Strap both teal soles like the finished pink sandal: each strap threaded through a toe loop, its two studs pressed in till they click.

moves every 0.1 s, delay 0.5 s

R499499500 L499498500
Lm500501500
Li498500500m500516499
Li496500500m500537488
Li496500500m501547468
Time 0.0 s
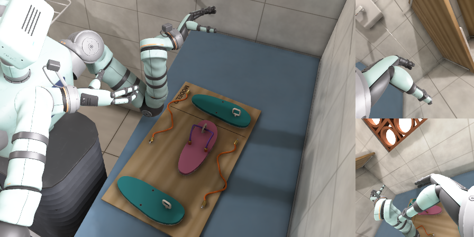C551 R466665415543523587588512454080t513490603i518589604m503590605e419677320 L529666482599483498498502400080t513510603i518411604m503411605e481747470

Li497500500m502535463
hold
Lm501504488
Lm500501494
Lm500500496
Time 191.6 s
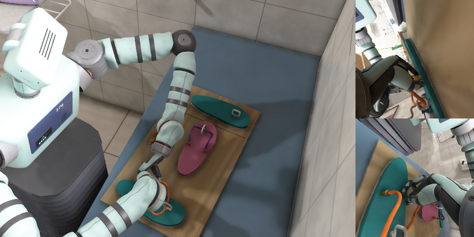C551 R485757391529595513457500590000t513533605i514542605m505538553e428712321 L485762392523551417596500527010t513477605i513445605m506463562e508697492

R500506499
R500503499500500500500 L500500500
R500501500
R499499500
R499498499
R499498499
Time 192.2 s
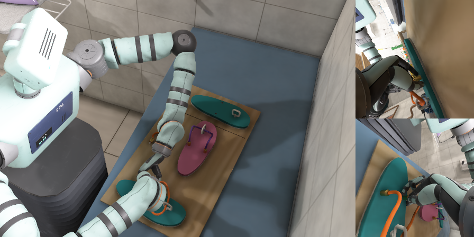C551 R485757390528595513457500590000t513533605i514542605m505538553e428712321 L485762391523551417596500527010t513477605i513445605m506463562e508697492

Li500501500
Lt501501499i499501500
Rt504533482i507469480
Rt503526487i505475486m500501499 Li500501500
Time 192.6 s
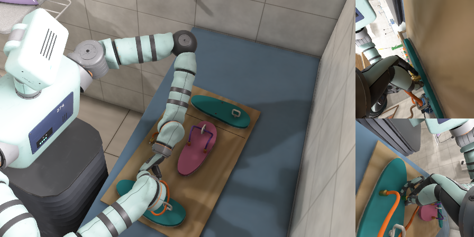C551 R484756390528595513457500590000t513533605i514542605m505538553e427711321 L486763391523551417596500527010t512476605i513445605m506463562e508697492

Rt502520492i504481491 Lt501500500
L499499500
hold
Rm500499501 Lt501500501
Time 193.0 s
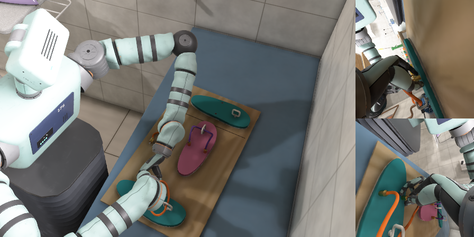C551 R485756390528595513457500590000t513533605i514542605m505538553e427711320 L486763391523551417596500527010t512476605i513445605m506463562e508697492

R499500501 L498499500
R499501501
hold
Rt503525489i505478488 Lt501499500
Rt503528486i505474485
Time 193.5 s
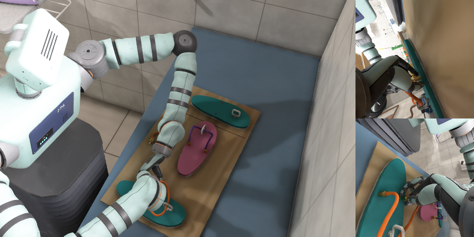C551 R485756390528595513457500590000t513533605i514542605m505539552e427711320 L486763391523551417596500527010t513477604i513445605m506463562e508697492

Rt504531483i506471482
R499499500t505536479i508466477 L498500500
R499498500t506539475i509464473
R499497500 L499500500
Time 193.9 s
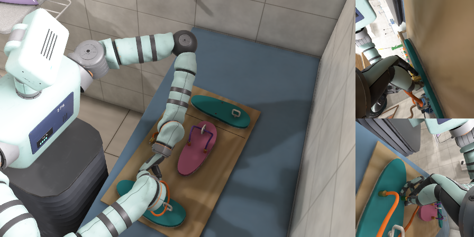C551 R484756390528595513457500590000t513533605i514542605m505538553e427711321 L485763391523551417596500527010t513477605i513445605m506463562e508697492

Rt504533481i507469480 Li500499500
Rt503527487i505475486m500501499
Rt503524489i505478488 Lt502499499
Rt503528486i505474485
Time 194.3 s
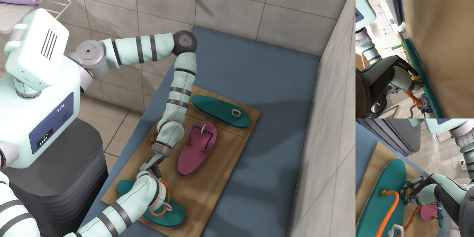C551 R484756390528595513457500590000t513533605i514542605m505538553e427711321 L485763392523551417596500527010t512477605i513445605m506463562e508697492

Rt504531483i506471482 Lt502498499
Rt504534481i507468479m500499501
Rt504531483i506471482
R499499500t502515493i503487493m500499504 Lt502499500
R499500500t500496498i499507499m500499508
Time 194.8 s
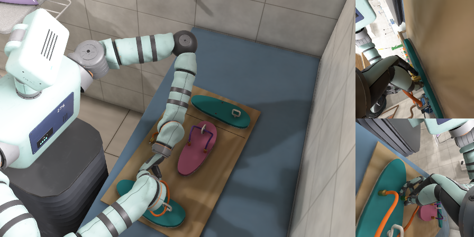C551 R484756390528595513457500590000t513533605i514542605m505539552e427711320 L485763391523551417596500527010t512477604i513445605m506463562e508697492

R499501499t500489500i499514500m500500507 Lt503499500
R498499499t501487500i499515500m500501504 Lt503499501
R496496499t501489501m500500502 L499500500
R493492499t500496500i499510501 Lm499500501
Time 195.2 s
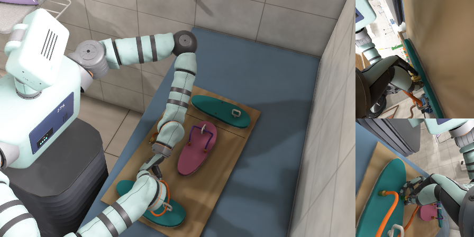C551 R484756390528595513457500590000t513533605i514542605m505538553e427711320 L485763391523551417596500527010t512476604i513445605m506463562e508697492

R490487498t500501500i499510502
R488481496t500502500i499508501m500500501 L499498500t503500500i500501500
R486475494i499502501 L499496502
R483471493i500497500m500500501e488481490 L497492505t503501500
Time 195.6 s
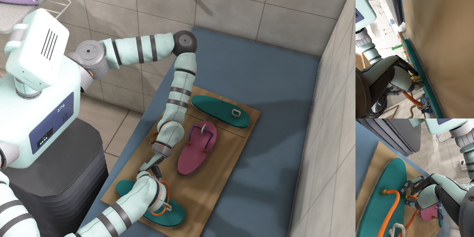C551 R484756390528595513457500590008t513523604i514551604m505538560e427711320 L485763392523551417596500527009t512476604i513444605m506463561e508697492

R478468491i500496500e484479488 L496486509t501501500
R475467490i500496500e480481487 L496480512t499501500
R474470489e479483488 L496476515t498500500
R477475490 L498470518t498500500
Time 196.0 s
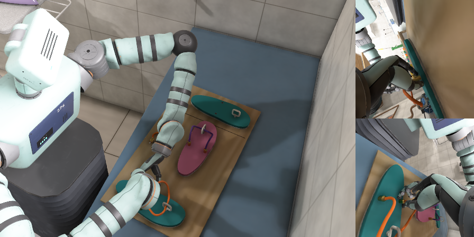C551 R480749388529595513457500590014t513522604i513561605m505537561e424708318 L485762392523551417596500527009t513475605i513445605m505463562e508697493

R484483493 L500466521
R491490496 L503464522
L504464522
L504469519
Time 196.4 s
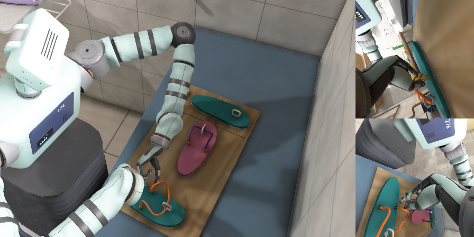C551 R471736384529595513457501590012t513522604i513557606m505537562e417699312 L484756396523551417596500527010t514476605i513445605m505463562e506692497

R499499500 L503478513
L501487507
L500494503e498502504
Le501505502
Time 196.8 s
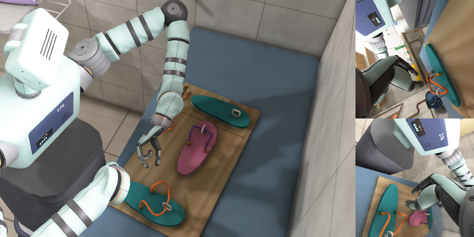C551 R465730381529595513457500590012t513522604i513557606m505537562e410694309 L485741406523551417596500527010t513476605i513445605m505463562e499678506

hold
L499498500
hold
hold
